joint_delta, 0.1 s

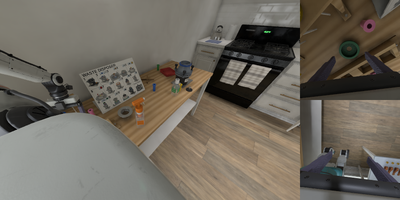R joints 139 52 -103 122 -51 97 -111, 312 -203 355, 0 0 -100, 0 -100 0, 128. L joints 34 123 -92 96 130 -56 13, 64 608 74, -13 -23 -96, 87 -49 0, 109. Torso joints 369. Base. Head 45 42. Camera 129 59 565, 53 52 -67, 71 -71 0

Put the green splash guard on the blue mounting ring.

L500498498499500501500500 B500500500
